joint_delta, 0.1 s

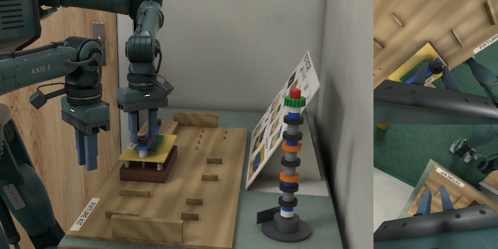R joints 52 64 -64 127 72 -92 15, 345 -248 156, 0 1 -100, -70 71 1, 23. L joints 81 17 -101 99 80 -78 -148, 398 9 120, 0 0 -100, -79 -61 0, 36. Torso joints 448. Base. Camera 669 -1205 557, -13 94 -31, 99 14 1

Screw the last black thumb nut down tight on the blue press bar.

R498500499499498502500500 L488502511500489491768500 T502 B500500500
